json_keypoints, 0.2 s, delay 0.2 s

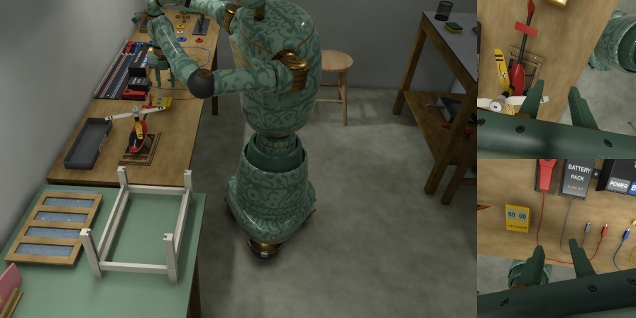R 423 -333 975, 1 0 -100, -5 -100 0, 38. L 473 -35 981, 0 0 -100, -95 31 0, 38. Base. Camera 759 1307 1768, -31 -70 -65, -92 38 2
{"right": {"points": [422.0, -333.0, 1094.9, 424.1, -304.3, 974.8, 421.3, -362.2, 974.9]}, "left": {"points": [472.6, -35.0, 1101.2, 445.0, -25.5, 981.3, 500.4, -43.6, 981.2]}, "base": [0.0, 0.0, 0.000]}

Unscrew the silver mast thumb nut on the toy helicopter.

{"right": {"points": [421.8, -333.1, 1094.9, 424.0, -304.4, 974.8, 421.2, -362.4, 975.0]}, "left": {"points": [472.2, -35.1, 1101.4, 444.6, -25.6, 981.4, 500.0, -43.7, 981.4]}, "base": [43.1, 12.7, 0.011]}
